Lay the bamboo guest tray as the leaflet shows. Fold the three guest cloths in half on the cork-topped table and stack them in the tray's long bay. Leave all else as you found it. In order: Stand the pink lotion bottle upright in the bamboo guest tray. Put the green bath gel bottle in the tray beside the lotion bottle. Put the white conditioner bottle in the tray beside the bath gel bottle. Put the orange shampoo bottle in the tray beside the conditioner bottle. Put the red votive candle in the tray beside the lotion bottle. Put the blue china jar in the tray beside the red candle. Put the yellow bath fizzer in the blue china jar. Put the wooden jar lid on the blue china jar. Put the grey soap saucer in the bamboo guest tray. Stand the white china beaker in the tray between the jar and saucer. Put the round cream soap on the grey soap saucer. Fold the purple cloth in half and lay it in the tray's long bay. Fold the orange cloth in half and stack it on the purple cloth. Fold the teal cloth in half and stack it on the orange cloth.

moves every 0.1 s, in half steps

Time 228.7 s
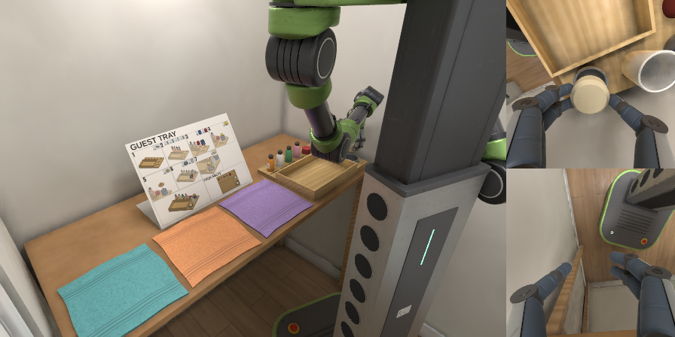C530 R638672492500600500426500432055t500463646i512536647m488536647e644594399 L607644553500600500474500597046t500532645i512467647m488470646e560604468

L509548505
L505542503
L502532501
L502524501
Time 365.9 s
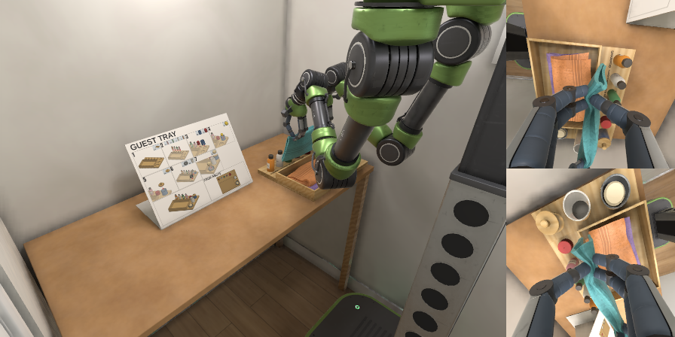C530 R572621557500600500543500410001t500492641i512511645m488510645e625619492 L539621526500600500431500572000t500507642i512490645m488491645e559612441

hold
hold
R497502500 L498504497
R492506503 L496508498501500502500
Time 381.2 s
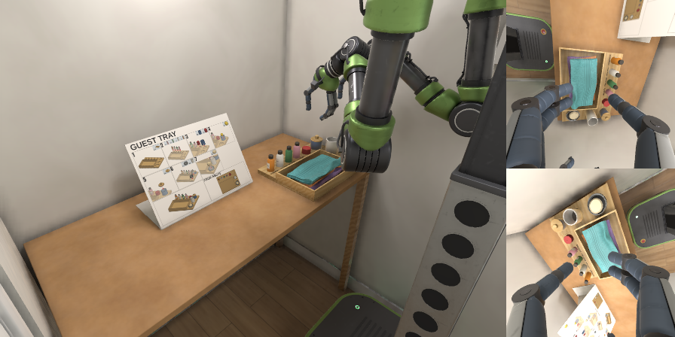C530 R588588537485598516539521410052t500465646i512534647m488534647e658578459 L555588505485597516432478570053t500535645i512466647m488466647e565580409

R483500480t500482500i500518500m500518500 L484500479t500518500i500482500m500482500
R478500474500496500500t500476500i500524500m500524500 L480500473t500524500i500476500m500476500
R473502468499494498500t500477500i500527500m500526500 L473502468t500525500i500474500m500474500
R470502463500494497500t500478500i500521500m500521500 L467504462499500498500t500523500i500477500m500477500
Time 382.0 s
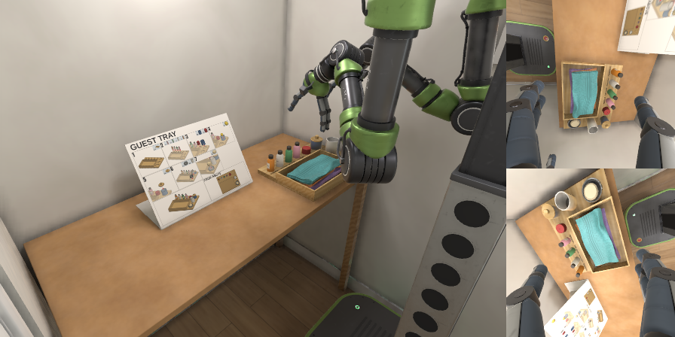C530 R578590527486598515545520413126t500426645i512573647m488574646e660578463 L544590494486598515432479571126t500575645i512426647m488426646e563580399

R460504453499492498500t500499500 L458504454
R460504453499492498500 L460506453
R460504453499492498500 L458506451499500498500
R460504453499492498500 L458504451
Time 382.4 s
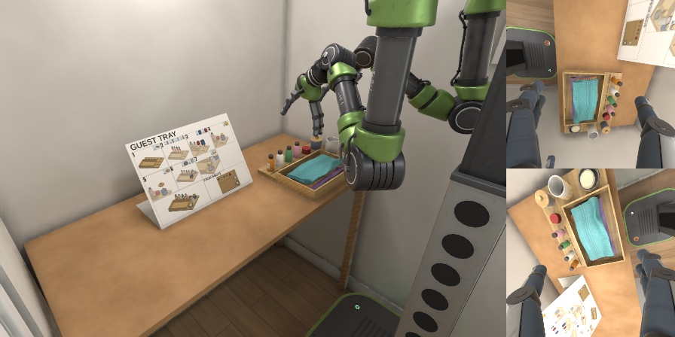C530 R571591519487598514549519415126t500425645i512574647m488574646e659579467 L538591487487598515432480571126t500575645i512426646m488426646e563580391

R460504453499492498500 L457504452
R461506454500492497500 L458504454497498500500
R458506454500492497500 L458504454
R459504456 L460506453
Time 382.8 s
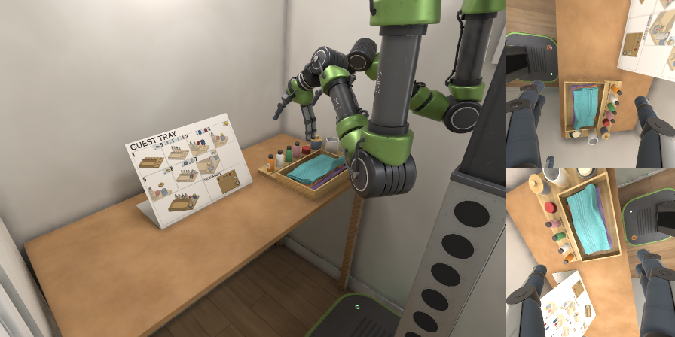C530 R564592512488598514553518417126t500425645i512574647m488574646e656579470 L530592479487598514432481570126t500575645i512426646m488426646e565579385

R462506456499494498500 L461506454
R464504459499494498500 L463506458499500498500
R468504461499494498500 L468504464
R473502468499494498500 L473502468
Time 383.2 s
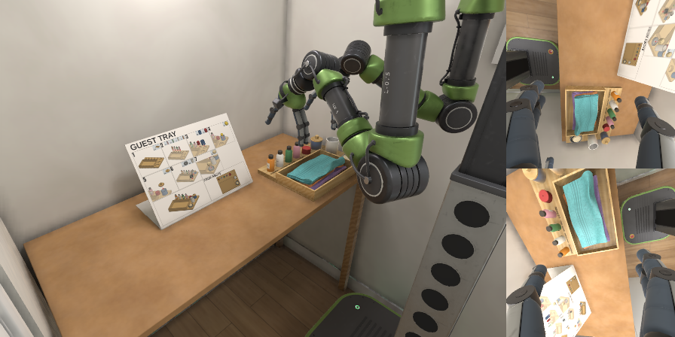C530 R558593506488598513556518419126t500425645i512574647m488574646e651580473 L524593473488598513431482571126t500575645i512426646m488426646e569579380

R478502474 L478500474
R483502480500496500500 L483500478
R490500487
L496500491
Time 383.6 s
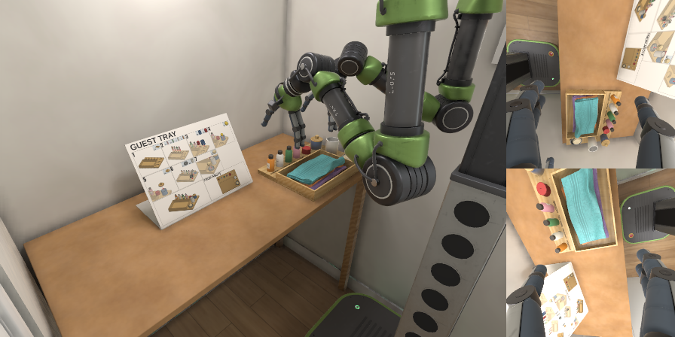C530 R555593503488598513558517420126t500425645i512574647m488574646e649580473 L521593470488598513431482571126t500575645i512426646m488426646e571578378

hold
hold
hold
hold
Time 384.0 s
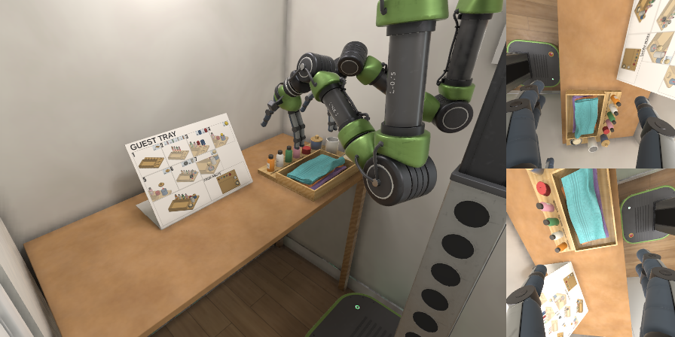C530 R555593503488598513558517420126t500425645i512574647m488574646e649580473 L521593469488598513431482571126t500575645i512426646m488426646e571578378

hold
hold
hold
hold
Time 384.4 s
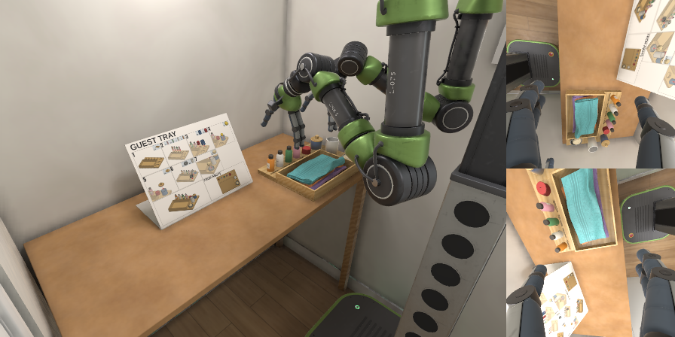C530 R555593503488598513558517420126t500425645i512574647m488574646e649580473 L521593469488598513431482571126t500575645i512426646m488426646e571578378

done
